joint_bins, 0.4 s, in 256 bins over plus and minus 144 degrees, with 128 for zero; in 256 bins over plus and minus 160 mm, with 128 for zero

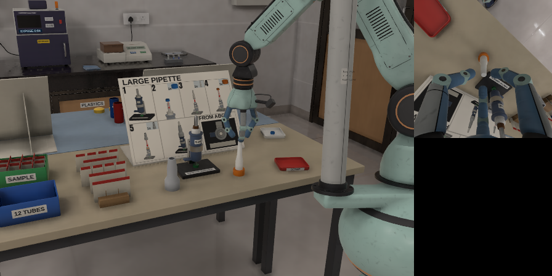R joints -52 22 109 -12 42 -58, 270 365 133, 1 1 -100, -47 88 1, 34, tips 0 -25 146, 22 12 146, -22 12 146. Torso joints 220. Base. Camera -902 531 555, 94 -5 -35, -5 -100 1

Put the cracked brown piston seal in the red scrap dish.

125 128 115 130 142 128 60 128 128 128 128 128 128 128 128 128 128 128 128 128
